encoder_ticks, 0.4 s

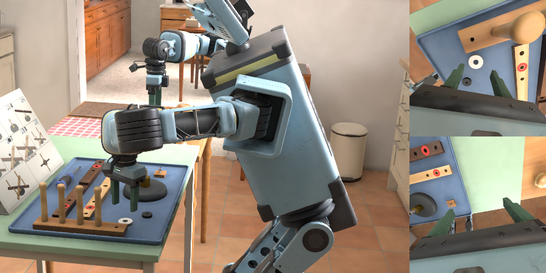R joints 132 66 -98 126 -80 92 -121, 399 -296 203, 0 0 -100, 0 -100 0, 110. L joints 124 50 -115 127 83 -72 -45, 390 215 65, 1 0 -100, 86 -52 1, 60. Torso joints 418. Base. Camera 46 1662 759, 8 -95 -32, -99 -10 4
3555,2802,934,3477,1139,3095,672,110,3459,2622,737,3494,2987,1232,1541,60,418,0,0,2048

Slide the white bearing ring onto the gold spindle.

3555,2802,934,3477,1139,3095,672,110,3454,2634,742,3499,2984,1226,1636,60,418,0,0,2048
